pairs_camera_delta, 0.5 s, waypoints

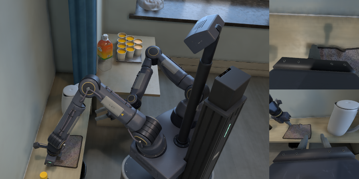R -208 144 1677, -91 35 21, -9 -68 73, 45. L -448 390 1567, -36 68 64, 6 -67 74, 0. Camera 1403, 9 -74 -67

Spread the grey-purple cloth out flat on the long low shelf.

R: position x=+0 y=+0 z=+0 | L: position x=+35 y=-39 z=-45 rotation rx=+0.1 ry=+2.1 rz=+4.8 grip=+28
